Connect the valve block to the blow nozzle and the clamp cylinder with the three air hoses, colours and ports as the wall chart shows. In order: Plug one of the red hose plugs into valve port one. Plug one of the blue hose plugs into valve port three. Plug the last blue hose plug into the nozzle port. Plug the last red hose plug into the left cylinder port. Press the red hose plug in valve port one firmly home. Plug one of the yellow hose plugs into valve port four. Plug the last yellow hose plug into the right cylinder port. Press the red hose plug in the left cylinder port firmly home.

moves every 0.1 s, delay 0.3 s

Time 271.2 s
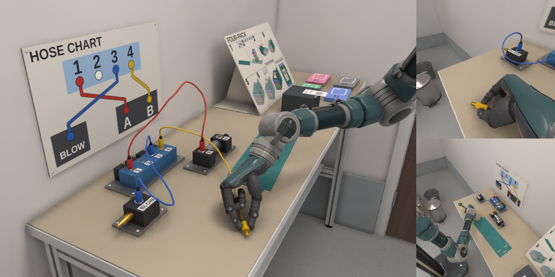C526 R522618403510580441401501485001t516535624i516558626m507544565r490541558l478541553e617577470

R500480499t502510497i502489497r499501499
R500489499
Rr500501499
hold
hold
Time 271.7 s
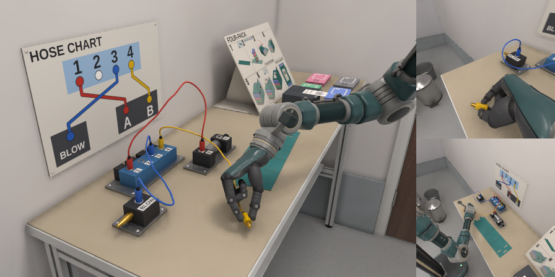C526 R523611403510580441401502485002t514535624i516558626m507545563r490542556l478542551e616576471

hold
hold
R500500499
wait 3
R505485503502499501500t503514495i502485494
R509471509505499501500t503515495i502484494
R509466519510498502500t504517494i503483493
R507471526515496503500t504520493i504481492
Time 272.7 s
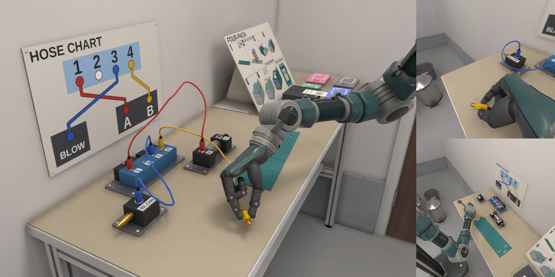C526 R523611403510580441401502485002t514535624i516558626m507545563r490543556l478542551e616576472

R503476529517496504500t504523491i504478490
R502481529518496504500t504526489i503475488
R501485527518496504500t505529487i502473486
R500488526518495504500t506531486i504470485
R500490526518496505500t505524491i503477490
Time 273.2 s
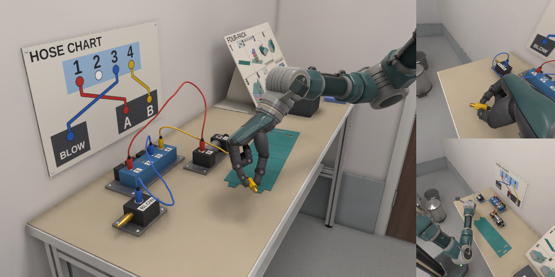C526 R526597415508591458402500481002t515535624i519557626m507545563r490543556l478542551e616569481

R500491525517496505500t504516495i502485495m500500499
R500492524517496505500t504515495i502486495
R499492524518496506500
R499494524518497506500
R499495524517497506500
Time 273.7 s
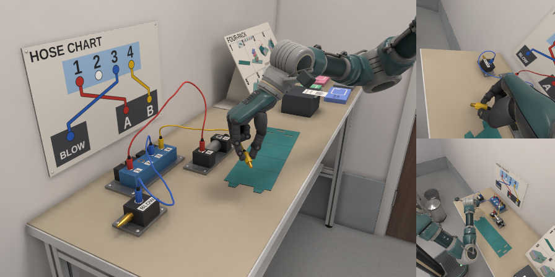C526 R525591430501599489404498474002t515535624i517558626m507545563r490543556l478542551e614561489

R499496525517496507500
R498496525518496507500
R498497525518497507500
R498498525517497508500
R498500526517497508500
